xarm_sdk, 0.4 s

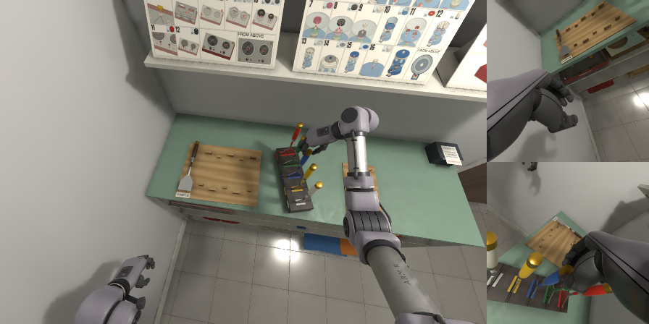R 560 -314 325, 0 -1 -100, 20 98 -1, 16, tips 15 31 124, 22 62 125, 5 64 125, -11 40 64, -27 37 57. L 195 337 214, -21 0 -98, -98 4 21, 26, tips 15 -26 124, 22 -68 126, 5 -68 126, -11 -40 66, -27 -38 59. Base. Camera 222 -7 993, 44 -5 -90, -11 -99 0
right.set_servo_cartesian([559.8, -314.0, 324.8, -179.7, 0.2, 168.5])
right.set_gripper_position(146)
right.move_thumb(14.9, 31.1, 123.7)
right.move_index(21.8, 61.6, 124.6)
right.move_middle(5.0, 63.6, 124.8)
right.move_ring(-11.4, 40.3, 63.6)
right.move_little(-27.0, 37.3, 57.1)
left.set_servo_cartesian([195.0, 337.0, 213.6, 167.8, -0.7, -92.1])
left.set_gripper_position(234)
left.move_thumb(14.6, -26.2, 124.1)
left.move_index(22.3, -67.6, 125.6)
left.move_middle(5.0, -67.7, 125.6)
left.move_ring(-11.3, -39.8, 65.6)
left.move_little(-27.1, -37.8, 59.2)
base.move(0.0, 0.0, 0.0)

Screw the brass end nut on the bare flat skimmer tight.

right.set_servo_cartesian([559.9, -313.5, 324.2, -179.7, 0.5, 118.6])
right.set_gripper_position(13)
right.move_thumb(16.0, 45.2, 120.1)
right.move_index(21.7, 56.0, 123.6)
right.move_middle(5.0, 54.5, 122.2)
right.move_ring(-11.4, 40.3, 59.1)
right.move_little(-27.0, 37.3, 55.1)
left.set_servo_cartesian([194.8, 336.8, 213.7, 167.8, -0.7, -92.1])
left.set_gripper_position(236)
left.move_thumb(14.6, -26.1, 124.1)
left.move_index(22.5, -67.6, 125.6)
left.move_middle(5.0, -67.8, 125.6)
left.move_ring(-11.5, -39.9, 65.2)
left.move_little(-27.4, -37.9, 58.6)
